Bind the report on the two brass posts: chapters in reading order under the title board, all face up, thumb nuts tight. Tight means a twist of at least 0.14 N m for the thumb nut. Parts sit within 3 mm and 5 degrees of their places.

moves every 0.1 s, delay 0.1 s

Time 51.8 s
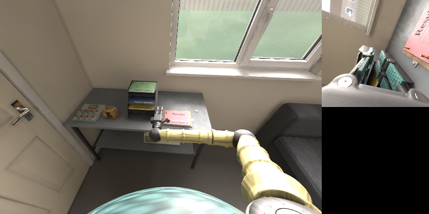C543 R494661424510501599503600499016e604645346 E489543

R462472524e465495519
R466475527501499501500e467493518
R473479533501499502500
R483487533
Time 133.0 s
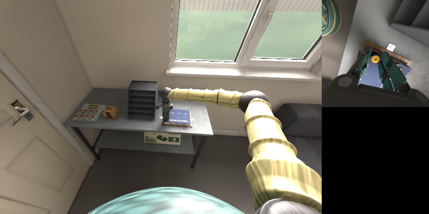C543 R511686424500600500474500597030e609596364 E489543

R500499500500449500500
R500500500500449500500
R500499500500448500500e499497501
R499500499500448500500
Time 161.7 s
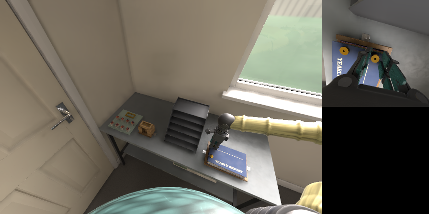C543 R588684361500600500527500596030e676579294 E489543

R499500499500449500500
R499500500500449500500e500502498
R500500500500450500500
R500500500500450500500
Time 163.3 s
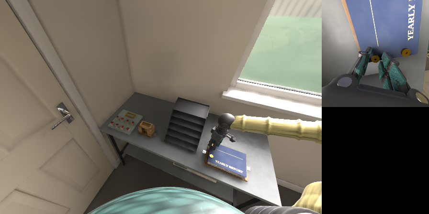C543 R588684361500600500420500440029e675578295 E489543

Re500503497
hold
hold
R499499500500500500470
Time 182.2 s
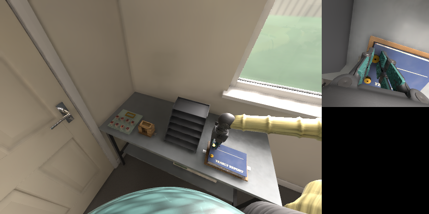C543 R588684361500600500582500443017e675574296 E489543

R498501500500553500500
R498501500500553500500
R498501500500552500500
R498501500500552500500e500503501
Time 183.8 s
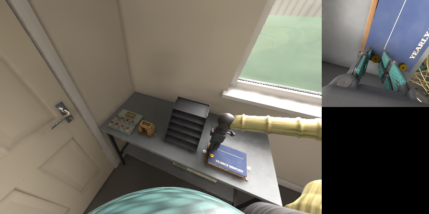C543 R588684361500600500467500406030e675575296 E489543

R500499500500468500500
R500499500500455500500
R499499500500450500500
R499499500500449500500
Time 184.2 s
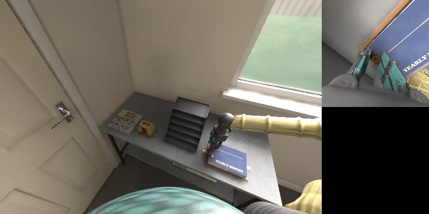C543 R588684361500600500526500403030e675574297 E489543

R500500500500448500500
R500500499500448500500
R500500499500448500500
R499499500500449500500
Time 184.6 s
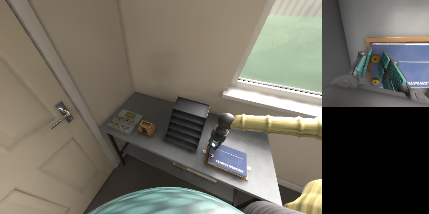C543 R588684361500600500586500450030e675573297 E489543

R499499500500449500500
R500500499500448500500e502503498
R500500500500448500500
R500500500500449500500
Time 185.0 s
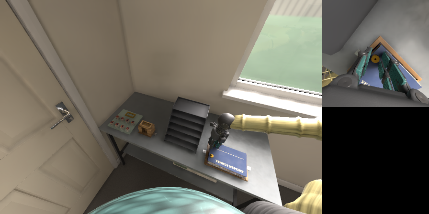C543 R588684361500600500597500525030e675574297 E489543

R499499500500449500500
R499499499500448500500
R500499500500448500500
R500499500500448500500
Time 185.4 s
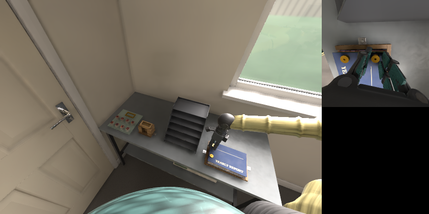C543 R588684361500600500551500586030e675573297 E489543

R500500499500449500500e500502499
R499500500500448500500
R500500500500448500500
R500500500500449500500
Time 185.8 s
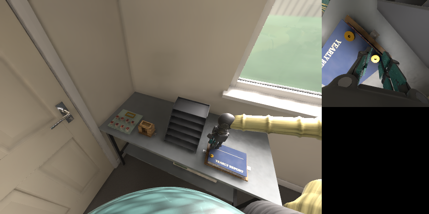C543 R588684361500600500476500597030e674573297 E489543

R499499500500449500500
R499499499500448499500
R500500499500448499500e500500501
R500500500500448500500
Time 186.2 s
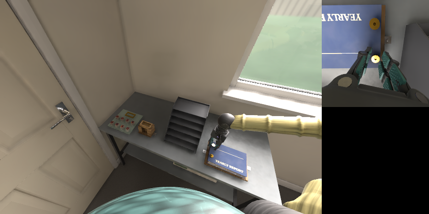C543 R588684361500600500415500552030e674572297 E489543

R500500500500449500500
R499499500500452500500
R499499500500470500500
R499499500500490500500
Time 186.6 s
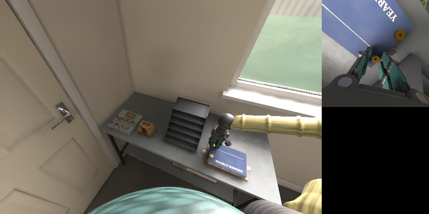C543 R588684361500600500400500490029e674572297 E489543

hold
R500500500500500500500
hold
hold
R499499499500500500470
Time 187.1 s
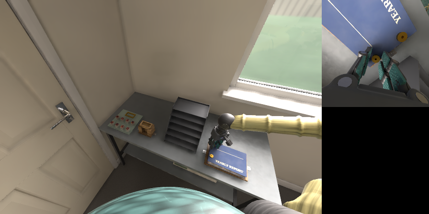C543 R588684361500600500401500489030e674572298 E489543

hold
hold
hold
R500500500500501500500
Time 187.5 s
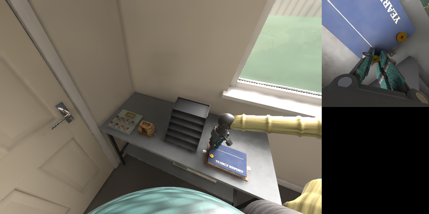C543 R588684361500600500401500489017e674572297 E489543

R500500500500508500500
R500501500500517500500
R500501500500531500500
R500501500500544500500
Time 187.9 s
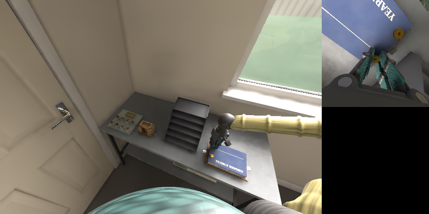C543 R588684361500600500401500515017e674572297 E489543

R500501500500551500500
R500501500500552500500e500503500
R499501500500552500500
R499501500500551500500
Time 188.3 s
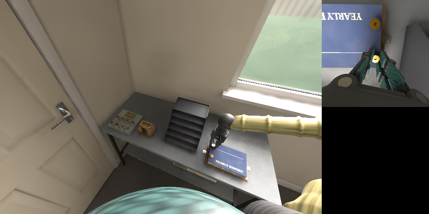C543 R588685361500600501439500580017e674573297 E489543

R499501500500551500500
R499501500500552500500
R499501500500552500500
R499501500500551500500e501504499
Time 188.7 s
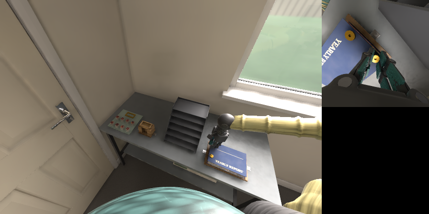C543 R588685361500600500512500599017e674573297 E489543

R499501500500551500500
R499501500500552500500
R499501500500552500500
R499501500500552500500
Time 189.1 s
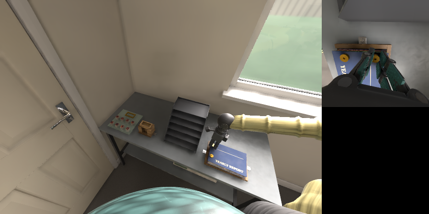C543 R588684361501600500578500563017e674574297 E489543

R499501500500552501500
R499501500500551500500
R499501500500551500500
R499501500500552500500
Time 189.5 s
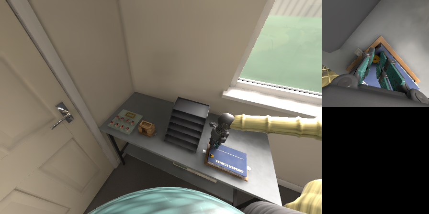C543 R588684361500600500600500492017e675574297 E489543

R499501500501552500500
R499501500501552500500
R499501500500551500500
R499501500500551500500
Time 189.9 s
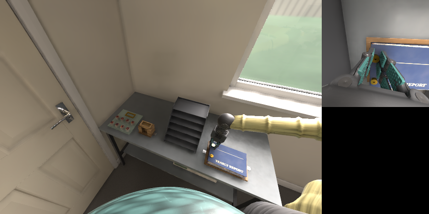C543 R588684361500600500566500425017e675574297 E489543

R499501500500552500500e501504499
R499501500500552500500
R499501500500552500500
R499501500500548500500
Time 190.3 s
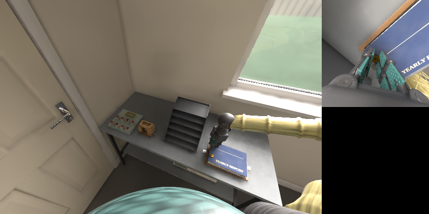C543 R588684361500600500494500400017e675575296 E489543

R499501500500530500500
R499501500500511500500
hold
hold
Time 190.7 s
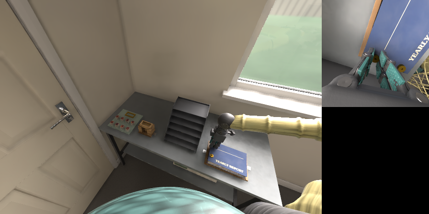C543 R588684361500600500468500405017e675575296 E489543

R499501500500501500513
hold
hold
hold
R499499500500498500500
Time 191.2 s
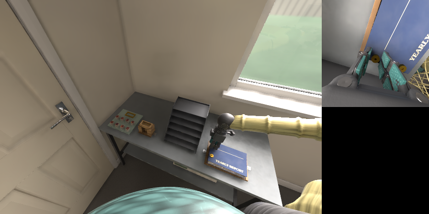C543 R588684361500600500467500405030e675575296 E489543

R499498500500492500500
R500498500500483500500
R500498500500468500500
R500499500500455500500
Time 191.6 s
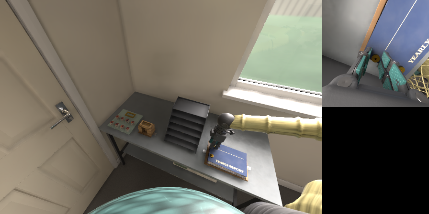C543 R588684361500600500486500401030e675574296 E489543

R499500499500450500500
R499500499500449500500
R500499500500449500500
R500499500500449500500
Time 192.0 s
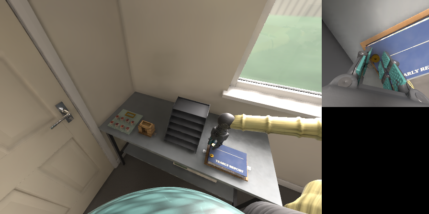C543 R588684361500600500558500418030e675574297 E489543

R500500500500449500500e501501499
R499500500500448500500
R500500499500448500500
R499499500500449500500
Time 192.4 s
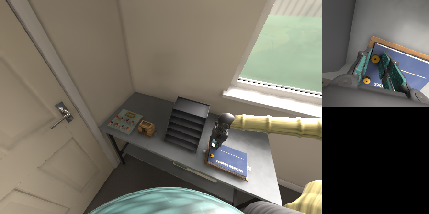C543 R588684361500600500598500482030e675574297 E489543

R499500500500449500500
R499500500500448500500
R500500499500448500500
R500499499500449500500e501501499
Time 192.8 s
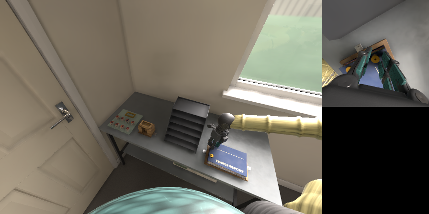C543 R588684361500600500583500557030e675573297 E489543

R500499500500449500500
R500500500500449500500
R499500500500448500500
R499499500500448500500
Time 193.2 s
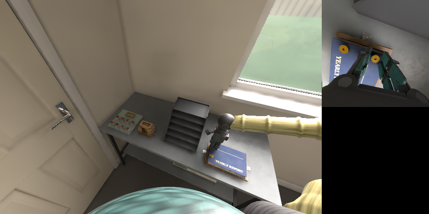C543 R588684361500600500520500598030e675573297 E489543

R500499499500449500500e500502499
R500499499500449500500
R500500499500448500500
R500500500500449500500
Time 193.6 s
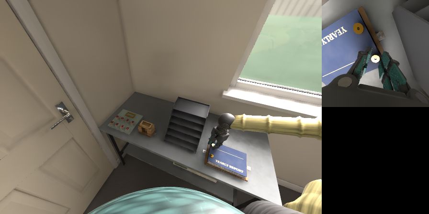C543 R588684361500600500445500584030e675573297 E489543

R499499501500449499500
R499500500500448499500
R500500500500448500500
R500499500500449500500
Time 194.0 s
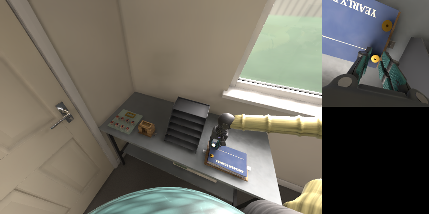C543 R588684361500600500402500521030e674571298 E489543

R500499499500450500500e501500499
R499499500500464500500
R499500499500484500500
R499500500
